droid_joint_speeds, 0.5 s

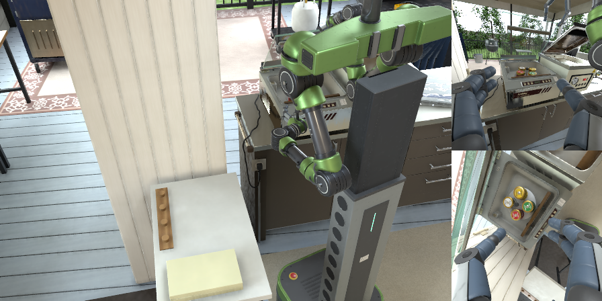R joints 10 30 130 19 -105 159, 585 -281 1389, 32 -9 -94, -89 -37 -26, 69, tips 0 -44 146, 12 43 147, -12 43 146. L joints 3 -42 131 90 -78 -1, 342 40 1230, 82 -57 0, -57 -82 0, 100, tips 0 59 145, 12 -57 147, -12 -58 147. Torso joints 831. Base. Camera -1020 975 2336, 72 -30 -63, -42 -91 -5

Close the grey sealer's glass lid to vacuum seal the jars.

[0.02, 0.29, -0.60, 0.00, 0.32, -0.11, 0.45, 0.000, 0.000, 0.000, 0.000, 0.000, 0.000, 0.000, 0.000, 0.000, 0.00, 0.00, 0.00, 0.00, 0.00, 0.00, 0.20, 0.000, 0.000, 0.000, 0.000, 0.000, 0.000, 0.000, 0.000, 0.000, 0.000, 0.000, 0.000, 0.000]
